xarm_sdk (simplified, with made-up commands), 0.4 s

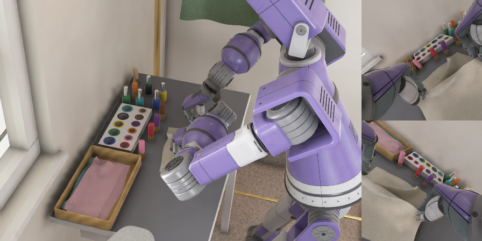R 342 -222 50, -18 0 -98, 98 0 -18, 0, tips 15 38 126, 20 52 126, 4 52 127, -13 47 122. L 338 -45 63, 0 0 -100, -100 0 0, 0, tips 12 -41 122, 19 -52 126, 4 -55 124, -13 -47 122. Base. Camera 66 1254 1281, 17 -76 -63, -97 -25 4
right.set_servo_cartesian([341.5, -222.4, 49.9, -169.4, 0.0, 90.0])
right.set_gripper_position(0)
right.move_thumb(14.7, 38.0, 125.8)
right.move_index(19.9, 51.5, 125.9)
right.move_middle(3.6, 51.7, 126.9)
right.move_ring(-12.9, 46.6, 121.7)
left.set_servo_cartesian([338.1, -44.8, 63.4, -180.0, 0.3, -89.8])
left.set_gripper_position(0)
left.move_thumb(12.4, -40.8, 122.1)
left.move_index(18.8, -52.2, 126.1)
left.move_middle(4.1, -55.1, 123.5)
left.move_ring(-12.9, -47.4, 122.0)
base.move(0.0, 0.0, 0.0)

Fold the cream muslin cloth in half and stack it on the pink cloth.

right.set_servo_cartesian([342.9, -220.8, 81.6, -175.2, 0.1, 89.6])
right.move_thumb(17.2, 61.2, 117.3)
right.move_index(19.7, 38.3, 120.3)
right.move_middle(4.8, 43.7, 122.2)
right.move_ring(-12.9, 46.5, 121.7)
left.set_servo_cartesian([341.3, -44.8, 85.2, -179.9, 0.2, -89.8])
left.move_thumb(16.4, -51.8, 118.1)
left.move_index(19.4, -36.5, 119.9)
left.move_middle(4.1, -53.7, 122.9)
left.move_ring(-12.9, -47.3, 122.0)
base.move(0.0, 0.1, 0.0)
